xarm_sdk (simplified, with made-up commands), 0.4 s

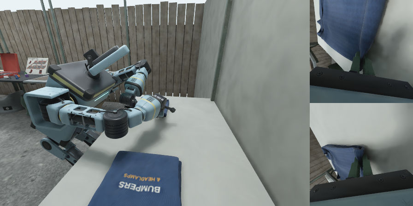R 554 111 21, 0 65 -76, 1 -76 -65, 9. L 362 107 21, -1 65 -76, 0 -76 -65, 9. Base. Camera 657 -750 481, -16 91 -39, 99 17 0
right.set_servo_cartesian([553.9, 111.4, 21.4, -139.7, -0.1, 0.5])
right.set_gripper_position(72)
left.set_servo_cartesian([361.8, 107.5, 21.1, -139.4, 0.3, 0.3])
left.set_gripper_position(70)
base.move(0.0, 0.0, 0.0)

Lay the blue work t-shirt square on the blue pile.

right.set_servo_cartesian([554.7, 108.1, 27.7, -142.7, -0.1, 0.5])
right.set_gripper_position(38)
left.set_servo_cartesian([361.9, 104.7, 27.7, -142.4, 0.3, 0.2])
left.set_gripper_position(36)
base.move(0.0, -0.1, 0.0)
